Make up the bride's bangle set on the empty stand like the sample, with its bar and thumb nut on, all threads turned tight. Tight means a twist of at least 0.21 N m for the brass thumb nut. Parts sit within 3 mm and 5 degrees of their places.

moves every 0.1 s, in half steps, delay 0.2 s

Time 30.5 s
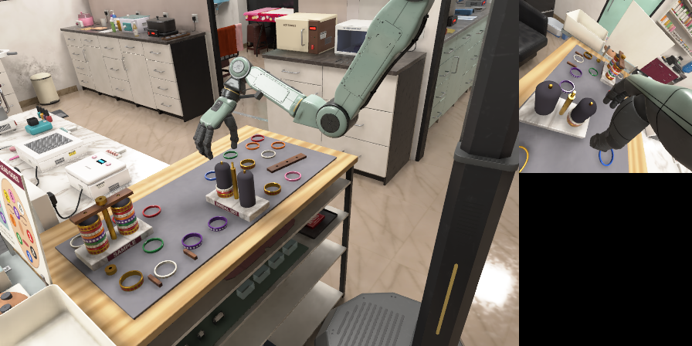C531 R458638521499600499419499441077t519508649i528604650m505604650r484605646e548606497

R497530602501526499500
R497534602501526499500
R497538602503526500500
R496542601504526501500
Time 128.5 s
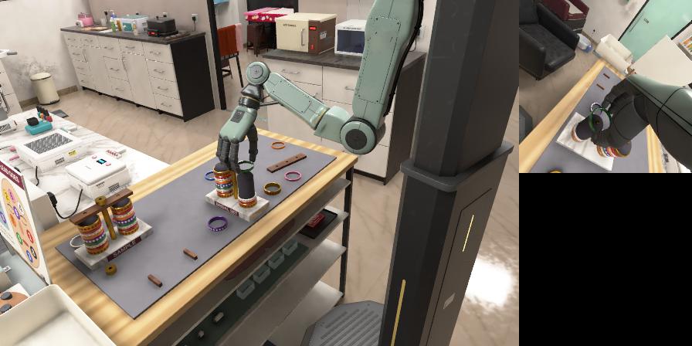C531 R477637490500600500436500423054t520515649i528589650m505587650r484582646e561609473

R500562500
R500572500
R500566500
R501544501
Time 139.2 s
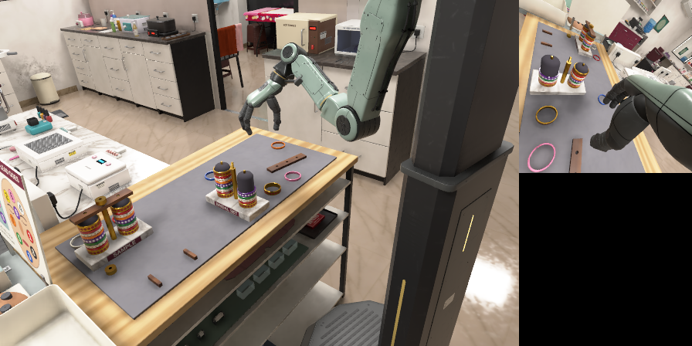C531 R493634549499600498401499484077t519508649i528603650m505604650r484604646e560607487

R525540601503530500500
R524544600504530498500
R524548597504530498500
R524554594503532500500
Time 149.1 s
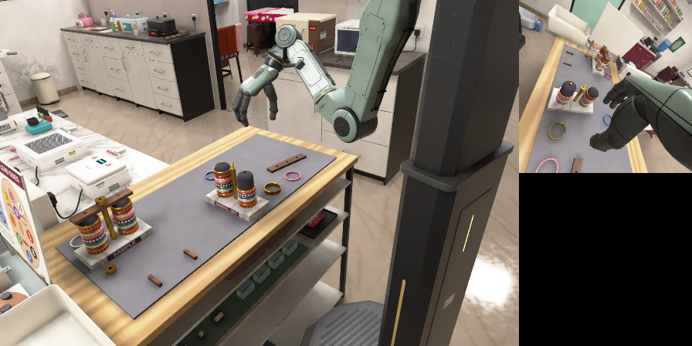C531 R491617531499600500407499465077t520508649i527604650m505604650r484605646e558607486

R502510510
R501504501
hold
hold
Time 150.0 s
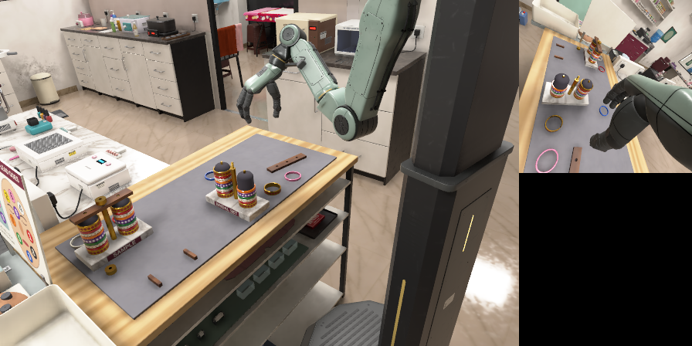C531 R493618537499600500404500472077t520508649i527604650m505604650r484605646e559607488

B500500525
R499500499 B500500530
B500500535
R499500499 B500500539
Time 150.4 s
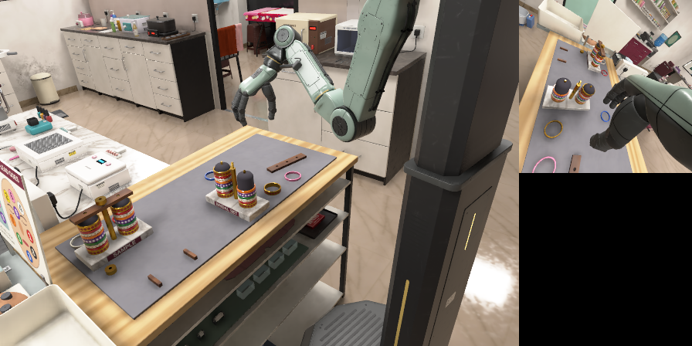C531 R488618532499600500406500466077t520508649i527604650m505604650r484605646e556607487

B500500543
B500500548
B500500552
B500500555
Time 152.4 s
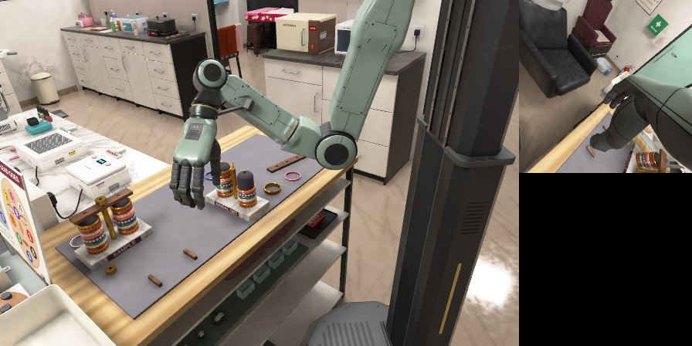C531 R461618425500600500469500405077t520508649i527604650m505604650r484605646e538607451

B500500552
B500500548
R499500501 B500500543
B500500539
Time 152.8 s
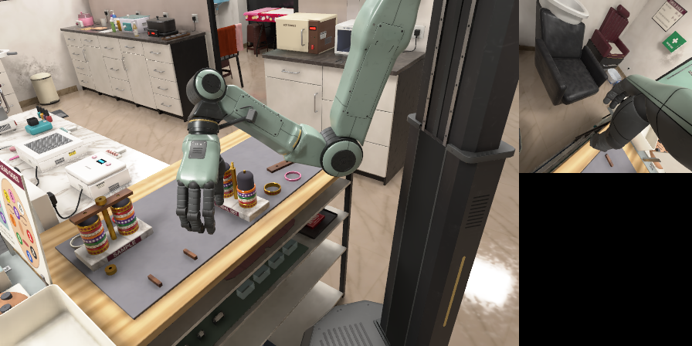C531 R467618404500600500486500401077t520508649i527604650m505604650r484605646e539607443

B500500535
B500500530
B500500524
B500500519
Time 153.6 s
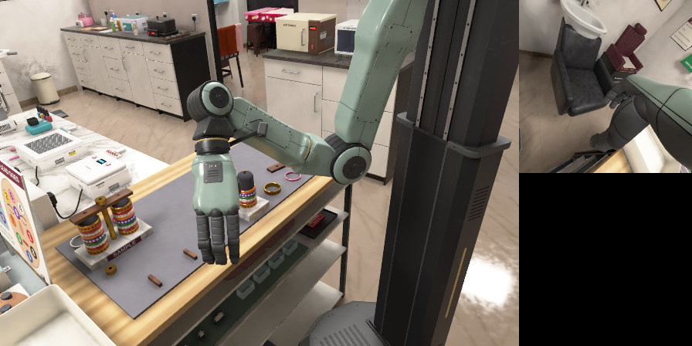C531 R477618383500600500504500400077t520508649i527604650m505604650r484605646e541607435

B500500501
B500500504
B500500506
B500500507
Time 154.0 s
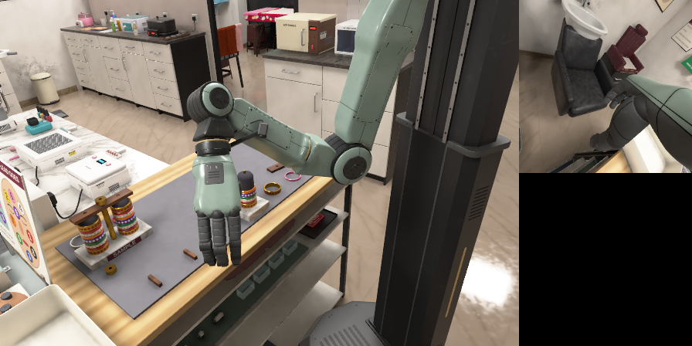C531 R478618383500600500505500400077t520508649i527604650m505604650r484605646e541607435

B500500508
B500500510
B500500511
B500500512
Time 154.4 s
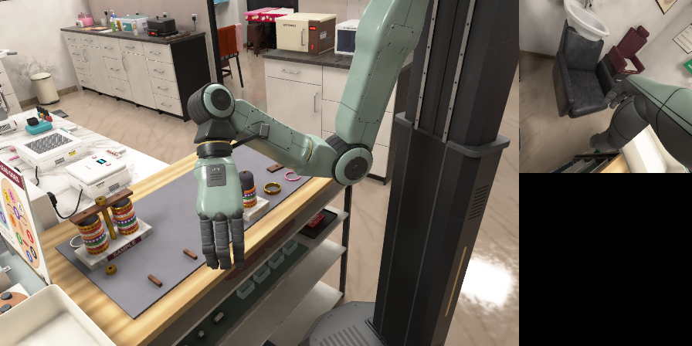C531 R479618381500600500507500400077t520508649i527604650m505604650r484605646e541607434

B500500513
B500500514
B500500515
B500500516
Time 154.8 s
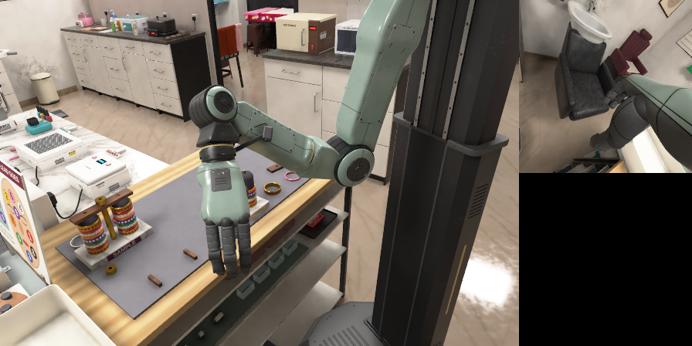C531 R482618377500600500511500401077t520508649i527604650m505604650r484605646e542607433

B500500516
B500500516
B500500517
B500500518
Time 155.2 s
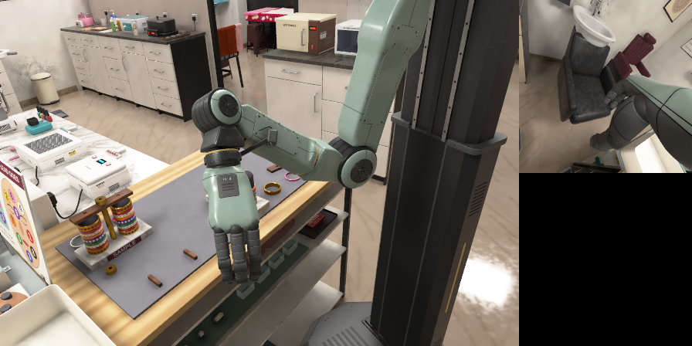C531 R485618372500600500515500401077t520508649i527604650m505604650r484605646e543607431

B500500518
B500500517
B500500517
B500500517
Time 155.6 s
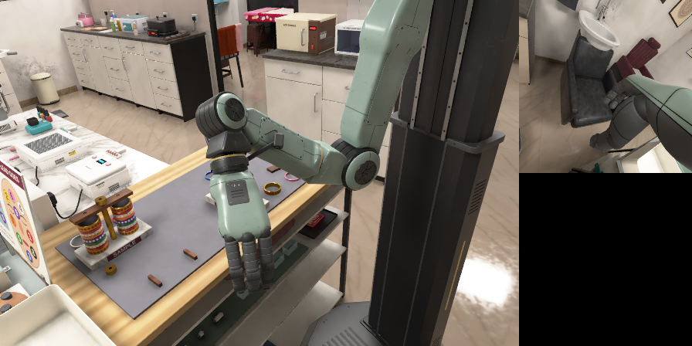C531 R490618367500600500521500402077t520508649i527604650m505604650r484605646e544607428

B500500517
B500500516
B500500515
B500500514
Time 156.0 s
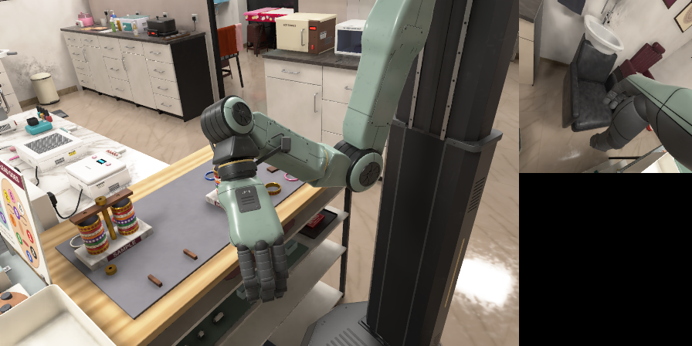C531 R494618362500600500526500403077t520508649i527604650m505604650r484605646e545607426

B500500513
B500500513
B500500512
B500500510
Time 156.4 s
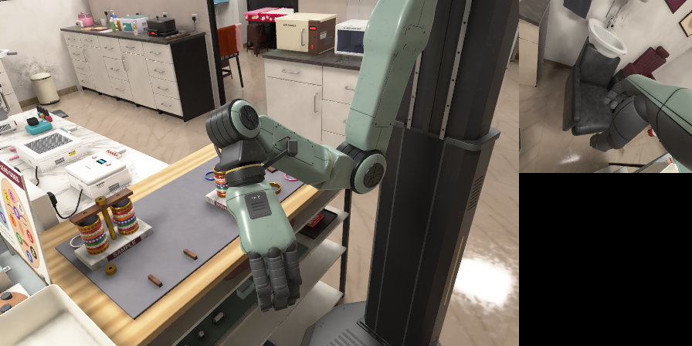C531 R498618358500600500530500405077t520508649i527604650m505604650r484605646e546607425

B500500509
B500500508
B500500506
B500500504
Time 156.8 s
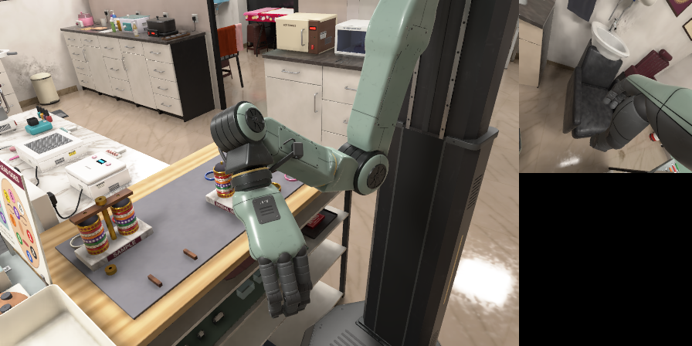C531 R501618356500600500533500406077t520508649i527604650m505604650r484605646e547607424

B500500503
hold
hold
hold
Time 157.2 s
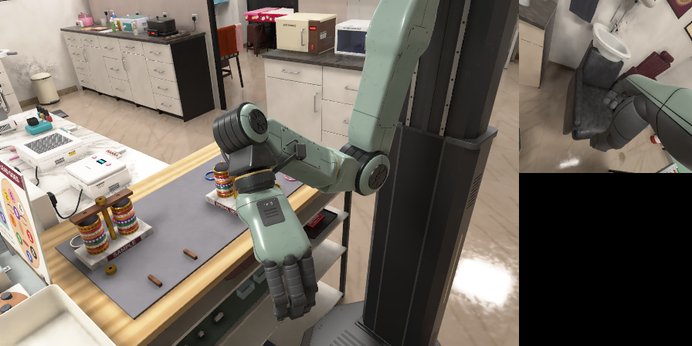C531 R503618354500600500534500406077t520508649i527604650m505604650r484605646e547607423

hold
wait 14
B498500496
B490500486
B480500472
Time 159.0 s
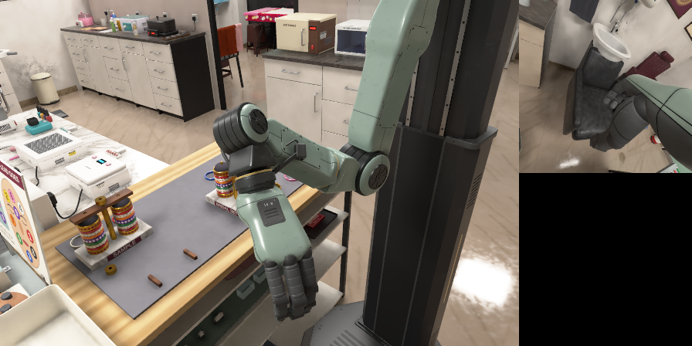C531 R503618354500600499534500406077t520508649i527604650m505604650r484605646e547607423

R503496506 B471501459
B466502449
R503498506 B463502446
B463502449
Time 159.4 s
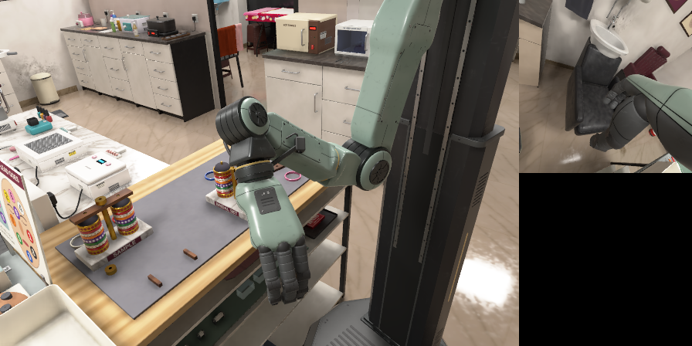C531 R501618365500600500527500404077t520508649i527604650m505604650r484605646e551606430

B467501454
B474501464
B483501476
hold
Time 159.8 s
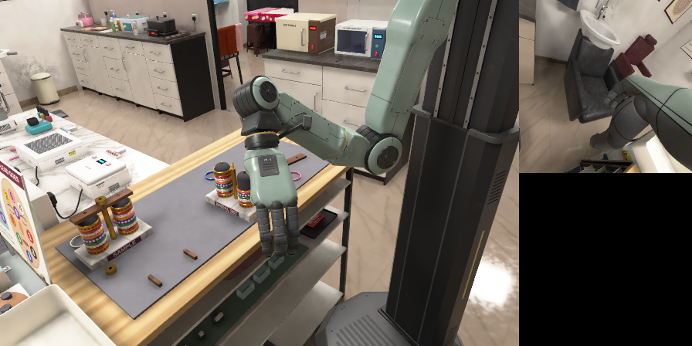C531 R502618389500600499512499401077t520508649i527604650m505604650r484605646e562607445

R496502496 B499500505
B501500517
B500500528
R504498498 B500500539
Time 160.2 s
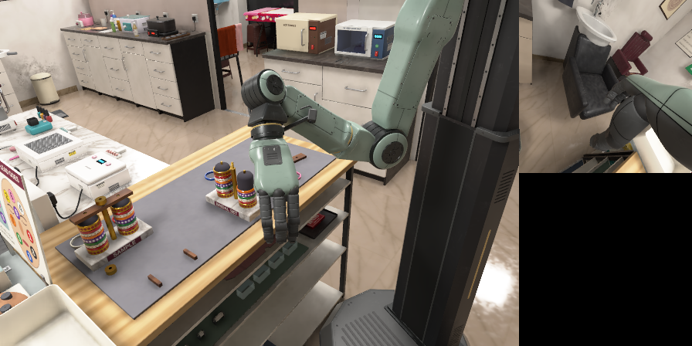C531 R504618395500600499508499400077t520508649i527604650m505604650r484605646e565607449

B500500548
R501500499 B500500554
R500502497 B500500558
B500500560
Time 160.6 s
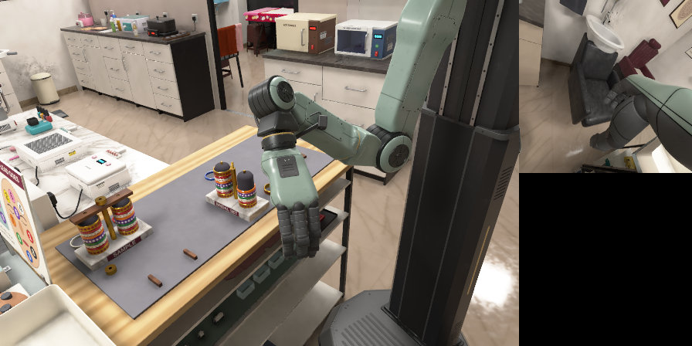C531 R512618383500600499519499402077t520508649i527604650m505604650r484605646e567606444

B500500560
B500500557
B500500552
B500500545
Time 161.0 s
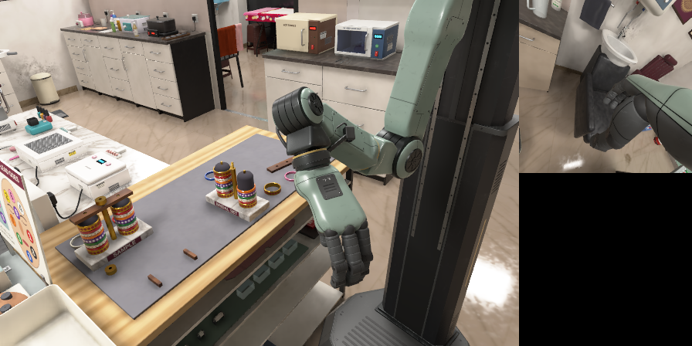C531 R529618367500600500536500407077t520508649i527604650m505604650r484605646e572607437

R497500500 B500500536
B500500525
R499500501 B500500514
R497500503 B502500505
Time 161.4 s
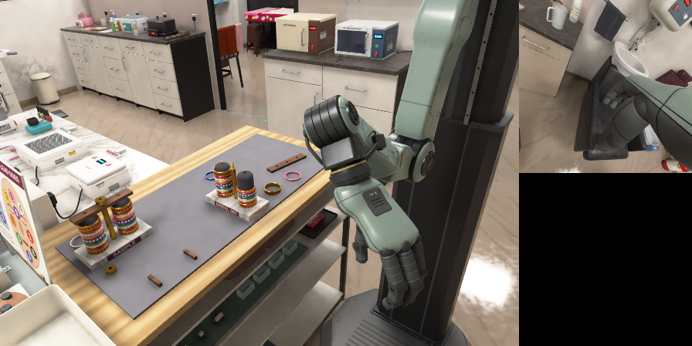C531 R543618357500600500549500413077t520508649i527604650m505604650r484605646e576607432

B508500500
B518500499
B528500499
B537500499
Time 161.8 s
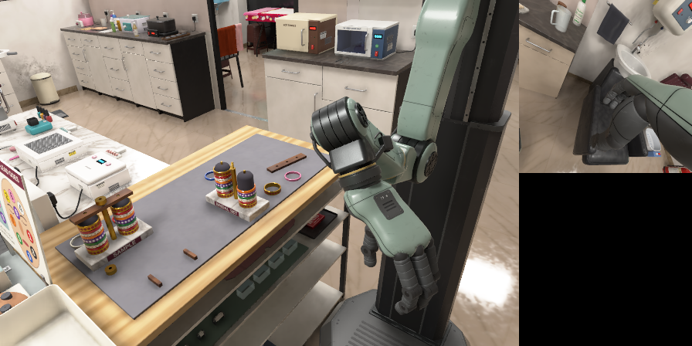C531 R545618355500600499551500414077t520508649i527604650m505604650r484605646e576607430

B545500499
B552500500
B555500500
B558500500
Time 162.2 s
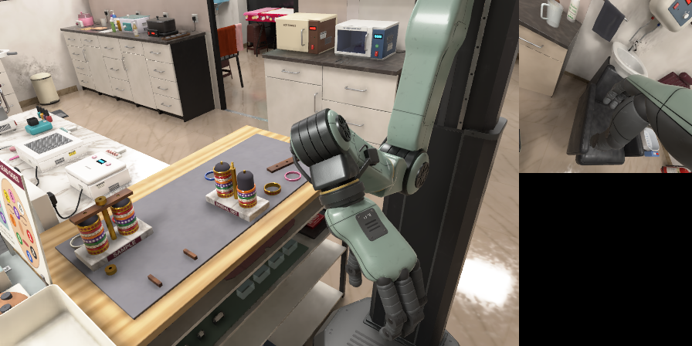C531 R535618343500600499551500414077t520508649i527604650m505604650r484605646e566607418

B559500500
B558500501
B555500501
B550500500
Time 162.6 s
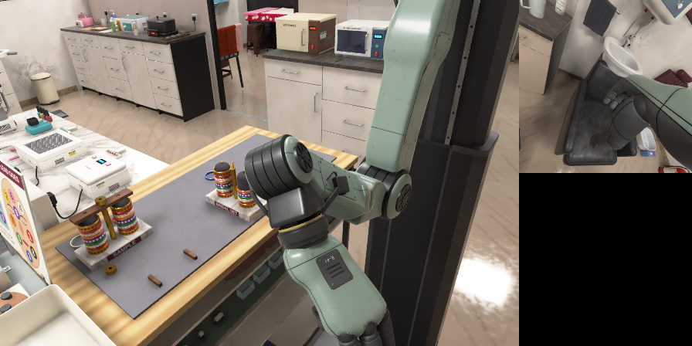C531 R519618323500600499551500414077t520508649i527604650m505604650r484605646e550607399

B544500500
B537500500
B528500500
B518500500
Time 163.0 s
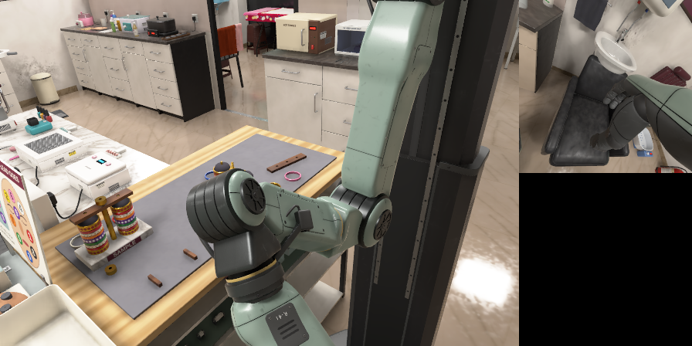C531 R504618305500600500551500414077t520508649i527604650m505604650r484605646e536606381

B508500500
B502500498
B501500492
B502500484
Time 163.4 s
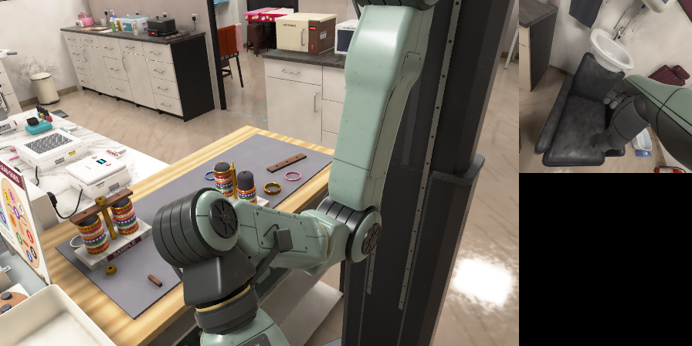C531 R499618298500600500551500414077t520508649i527604650m505604650r484605646e530606375

B503500477
B504500471
B504500464
R500498503 B505500458
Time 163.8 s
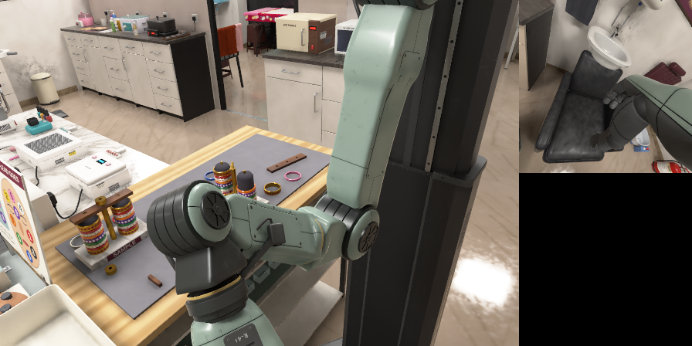C531 R494618301500600499548500412077t520508649i527604650m505604650r484605646e528607375

B506500453
B507500448
B507500443
B507500440
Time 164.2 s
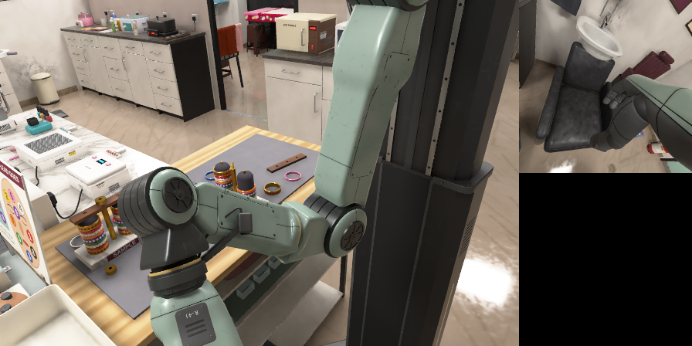C531 R480618309500600499536500407077t520508649i527604650m505604650r484605646e523607378

R499500501 B508500437
B508500435
B508500433
B508500432
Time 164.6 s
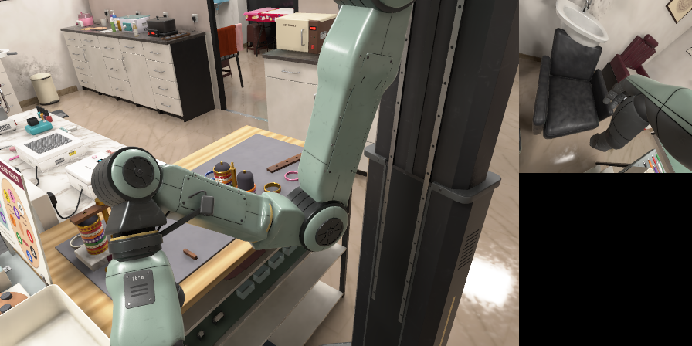C531 R461618323500600500519500402077t520508649i527604650m505604650r484605646e515606383

B509500432
B509500433
B509500434
B508500436
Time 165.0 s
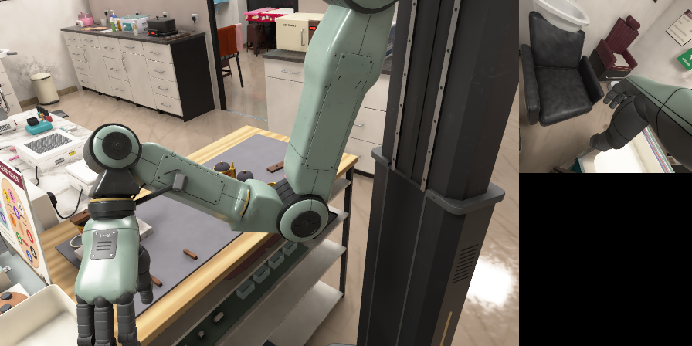C531 R442618342500600500498500400077t520508649i527604650m505604650r484605646e509606390

B507500439
B507500443
B507500447
B506500451
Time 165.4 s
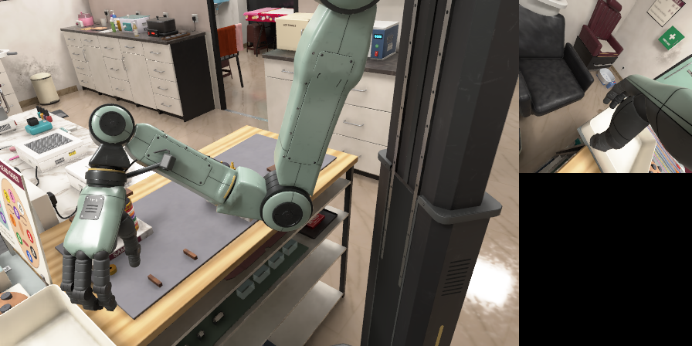C531 R429618364500600500479500402077t520508649i527604650m505604650r484605646e504606398

B506500457
R501500499 B505500464
B504500470
B503500476
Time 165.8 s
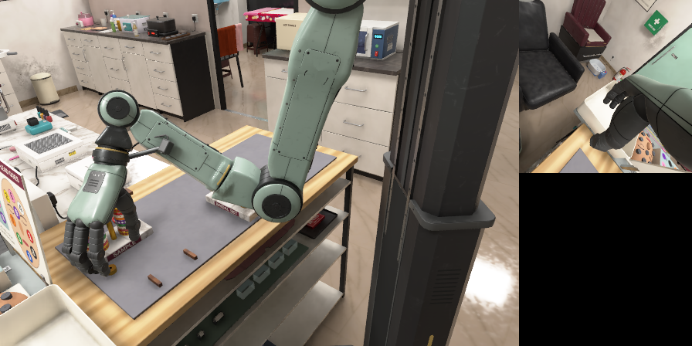C531 R422618382500600500464500407077t520508649i527604650m505604650r484605646e501606405

B502500483
R500500497 B501500491
hold
hold
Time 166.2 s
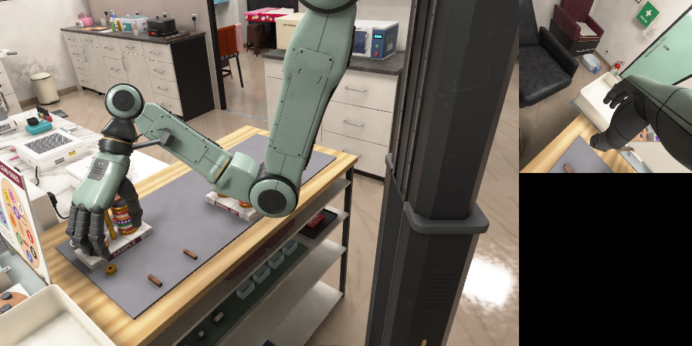C531 R420618392499600500457500410077t520508649i527604650m505604650r484605646e500606408

R493500513500502500500 B500500500
R481498532500504500500
R466498556500506500500
R454496578500508500500
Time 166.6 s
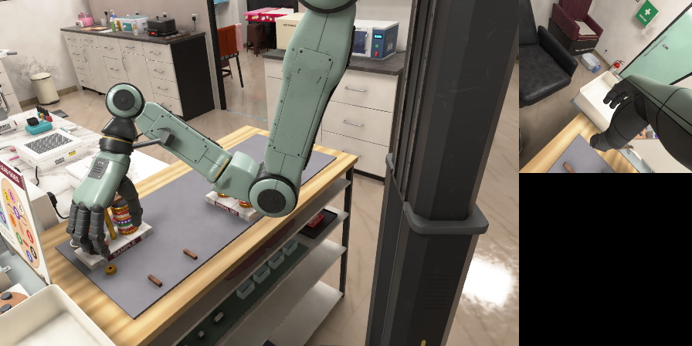C531 R419618393499600500456500410077t520508649i527604650m505604650r484605646e500606409

R447496588500508500500
R444496588500508500500
R442496588501508501500
R439496585501508501500
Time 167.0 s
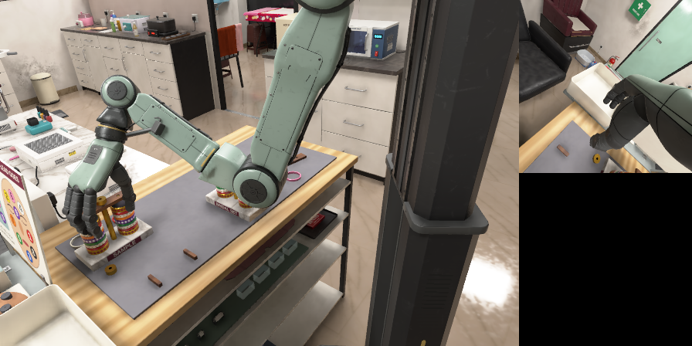C531 R410618409500600499452499412077t520508649i527604650m505604650r484605646e491603415

R433496582503508500500
R429494578503508500500
R426494573501508501500
R423496570501510501500
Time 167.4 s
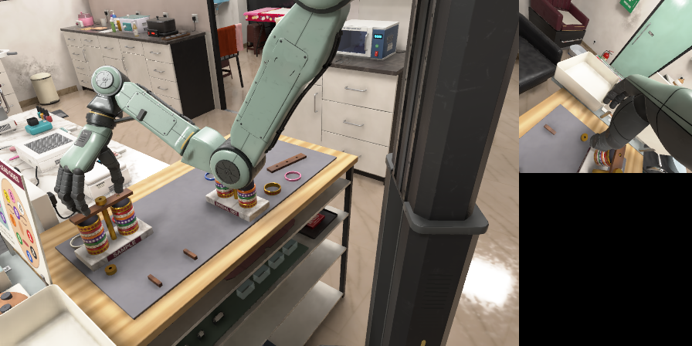C531 R397617428500600499447499415077t520508649i527604650m505604650r484605646e479596425

R418496566501510501500
R415494563503508503500
R419496553503508503500
R426496543501508501500
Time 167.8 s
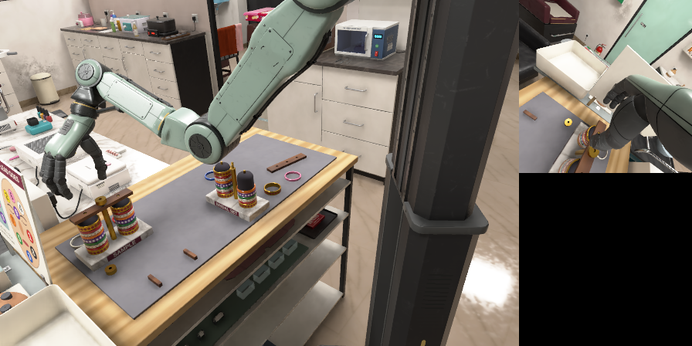C531 R380616443501600499441500419077t520508649i527604650m505604650r484605646e466585434

R435496537500506503500
R443496531502506504500
R448498528503506503500
R453498524
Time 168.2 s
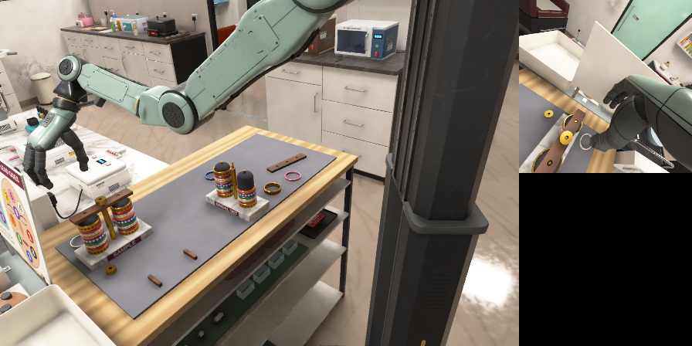C531 R363615454501600499437499422077t520508649i527604650m505604650r484605646e453570442

R461496518501504501500
R471498514
R485500505
hold
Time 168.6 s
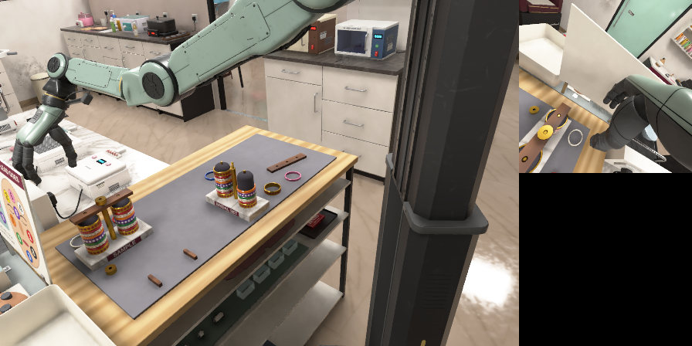C531 R354615460501600499434500425077t520508649i527604650m505604650r484605646e445555446

hold
hold
R500500500
hold
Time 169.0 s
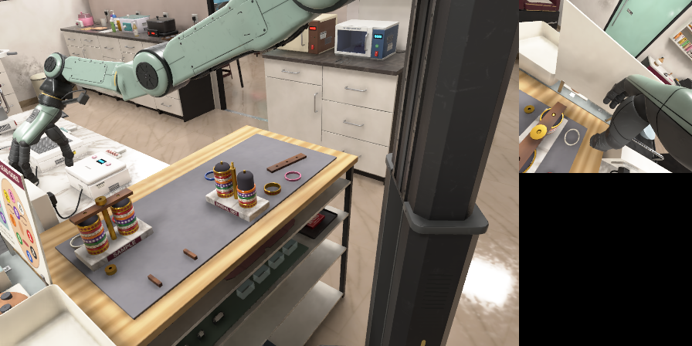C531 R352615460500600500434500425077t520508649i527604650m505604650r484605646e444552447

R500502500
R500510500e500514500
R500520500e500526500
R500532500e501534499
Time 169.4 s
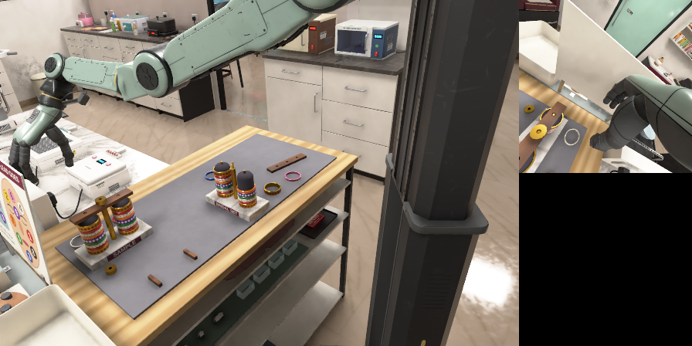C531 R352615461500600500434500425077t520508649i527604650m505604650r484605646e444552447

R499540499e500538500
R500548500e500542500
R500554500e500542500
R500550500e500542500
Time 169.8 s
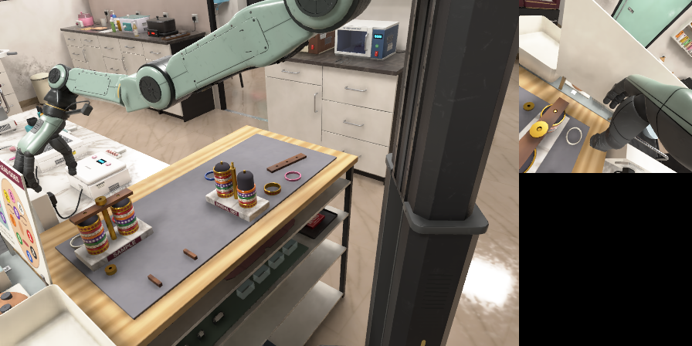C531 R352623460500600500434500425077t520508649i527604650m505604650r484605646e444559447

R500544500e500544500
R500540500e501546499
R500540500e501546499
R500546500e500544500
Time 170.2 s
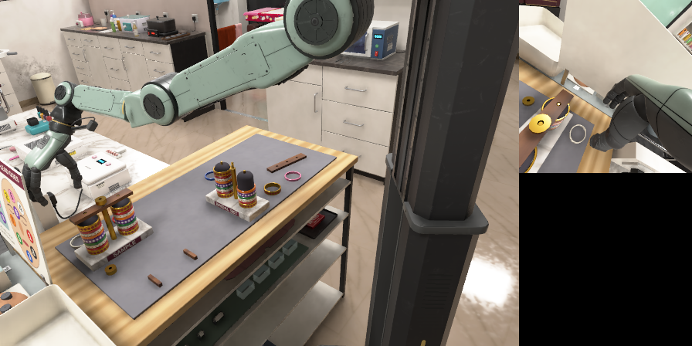C531 R352634460500600500434500425077t520508649i527604650m505604650r484605646e444568447

R500546500e500544500
R500544500e500544500
R500542500e500544500
R500542500e500544500
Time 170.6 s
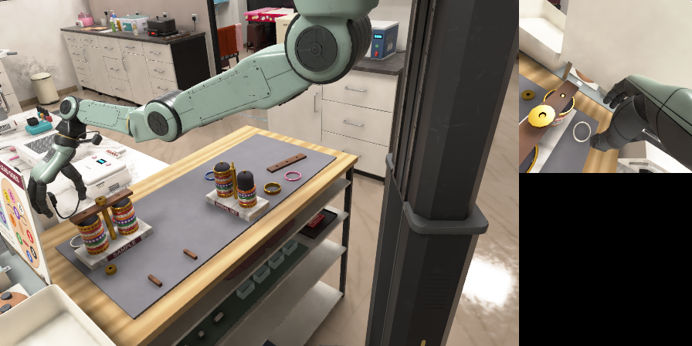C531 R352644460500600500434500425077t520508649i527604650m505604650r484605646e444578447

R500542500e500546500
R500542500e500546500
R500544500e500544500
R500546500e500544500
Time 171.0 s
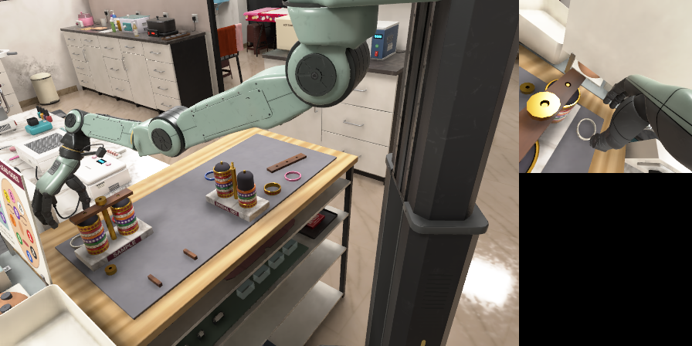C531 R352654460500600500434500425077t520508649i527604650m505604650r484605646e444588447

R500544500e500544500
R500542500e501546499
R500540500e501546499
R500536500e501546499
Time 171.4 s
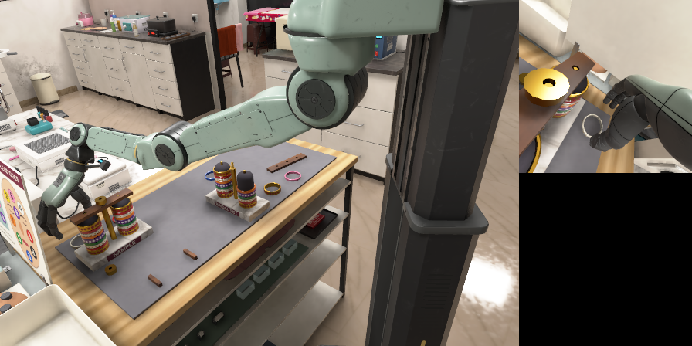C531 R352663461500600500434500425077t520508649i527604650m505604650r484605646e444598447

R500526500e501538499
R500516500e501520499
hold
hold
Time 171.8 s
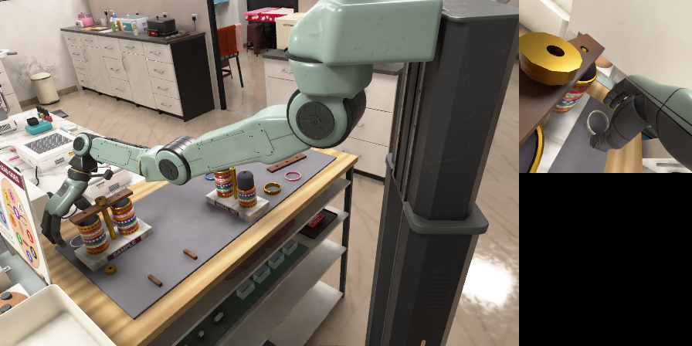C531 R352670461500600500434500425077t520508649i527604650m505604650r484605646e444607447

hold
hold
R501522499t500501500i500498500m500498500r500499500
R501540499t500505500i500495500m500494500r500495500
